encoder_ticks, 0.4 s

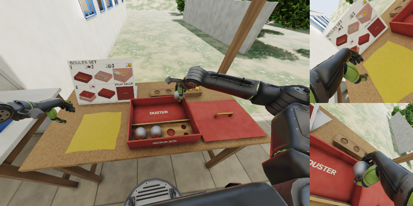R joints 85 52 -86 108 54 -75 67, 537 -227 137, -1 0 -100, 99 -13 -1, 55, tips 16 12 125, 21 82 125, 4 82 126, -13 75 121, -27 76 109. L joints 84 85 -85 115 78 -47 18, 468 357 154, 10 -5 -99, -95 28 -11, 46, tips 15 -17 124, 21 -77 126, 4 -77 125, -12 -78 122, -28 -80 109. Torso joints 388. Base. Head -9 46. Camera 102 -12 557, 68 -11 -72, -16 -99 0
3021,2644,1065,3278,2660,1192,2814,55,16,12,125,21,82,125,4,82,126,-13,75,121,-27,76,109,2998,3020,1083,3351,2934,1516,2250,46,15,-17,124,21,-77,126,4,-77,125,-12,-78,122,-28,-80,109,388,0,0,2048,1945,2572

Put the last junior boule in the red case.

3013,2645,1062,3487,2636,1055,3001,40,17,47,116,20,61,122,5,68,123,-13,72,121,-27,76,109,2994,3020,1079,3351,2928,1523,2252,45,15,-17,125,21,-77,126,4,-77,125,-12,-78,122,-27,-80,110,391,0,0,2048,1944,2572
